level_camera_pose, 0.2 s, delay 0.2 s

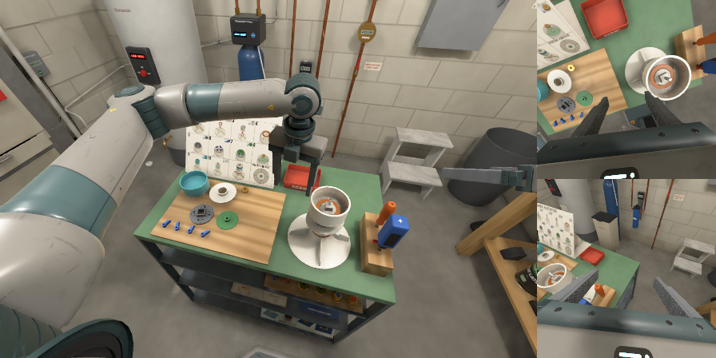R 485 358 370, -18 63 75, 98 11 14, 128. L 68 449 414, 1 100 0, 90 -1 -44, 84. Base. Camera 704, 0 72 70, 100 0 0
R621590342482563575598511514128 L517612354501600500590499456084 B500500500

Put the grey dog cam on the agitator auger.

L483622361500600500594500466084
